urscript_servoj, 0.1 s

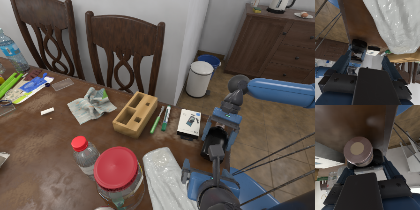R joints -6 -19 107 42 -80 96, 328 -41 39, 7 67 -74, -100 9 -1, 80. L joints 14 -14 117 46 -104 94, 360 123 124, 9 -70 -71, 99 12 1, 94. Torso joints 704. Base. Camera 431 338 558, 23 -65 -72, -93 -37 3
servoj([-0.1071, -0.3291, 1.8630, 0.7365, -1.4035, 1.6803]) # right
rq_move(38) # right
servoj([0.2400, -0.2375, 2.0381, 0.8081, -1.8146, 1.6458]) # left
rq_move(0) # left
set_torso([0.704])
set_base([0.000, 0.000, 0.0000])

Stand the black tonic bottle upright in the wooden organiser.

servoj([-0.1566, -0.2987, 1.9956, 0.6373, -1.4666, 1.6773]) # right
rq_move(65) # right
servoj([0.2405, -0.2369, 2.0367, 0.8081, -1.8145, 1.6451]) # left
set_base([0.000, 0.000, 0.0002])
